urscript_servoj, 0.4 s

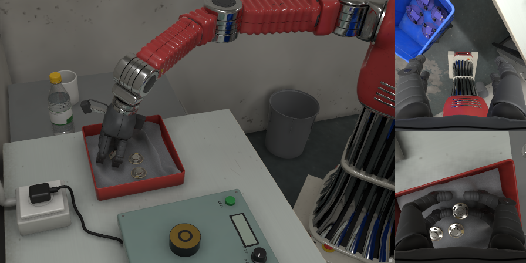R joints 104 56 -94 52 -102 78 -32, 661 -632 15, 15 -26 -95, -86 -51 0, 17, tips 18 -20 129, 18 13 128, -18 23 130, -18 -23 131. L joints 122 20 -77 87 -72 110 -18, 520 54 248, 0 0 -100, 0 -100 0, 126, tips 18 74 147, 18 -74 147, -18 -74 147, -18 74 147. Torso joints 244. Camera 1306 -129 762, -71 -30 -64, -44 90 6
servoj([1.8150, 0.9773, -1.6482, 0.9155, -1.7882, 1.3613, -0.5612]) # right
rq_move(221) # right
set_thumb([0.018, -0.020, 0.129]) # right
set_index([0.018, 0.013, 0.128]) # right
set_middle([-0.018, 0.023, 0.130]) # right
set_ring([-0.018, -0.023, 0.131]) # right
servoj([2.1220, 0.3502, -1.3428, 1.5178, -1.2578, 1.9134, -0.3100]) # left
rq_move(0) # left
set_thumb([0.018, 0.074, 0.147]) # left
set_index([0.018, -0.074, 0.147]) # left
set_middle([-0.018, -0.074, 0.147]) # left
set_ring([-0.018, 0.074, 0.147]) # left
set_torso([0.244])

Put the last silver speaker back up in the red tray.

servoj([1.8426, 0.9785, -1.6421, 0.9177, -1.7921, 1.3925, -0.5686]) # right
rq_move(163) # right
set_thumb([0.018, -0.031, 0.131]) # right
set_index([0.018, 0.031, 0.131]) # right
set_middle([-0.018, 0.031, 0.131]) # right
set_ring([-0.018, -0.032, 0.131]) # right
